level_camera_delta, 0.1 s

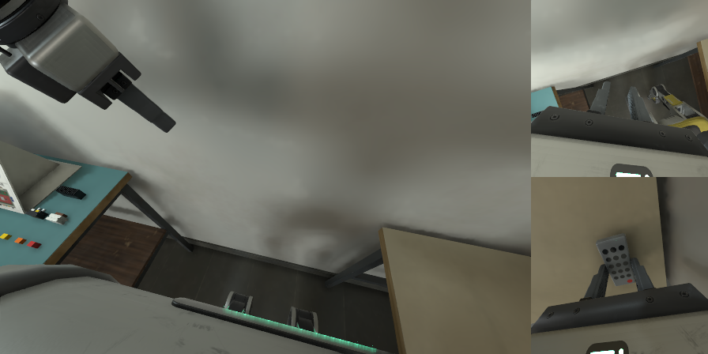R 766 455 23, 19 98 -8, 38 0 92, 41. L -153 139 221, 20 91 35, 74 9 -67, 33. Base. Head 12 52. Camera 1292, 0 78 62, 100 0 0

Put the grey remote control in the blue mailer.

R490461502501502501491 L500500500 B500500500 E500499
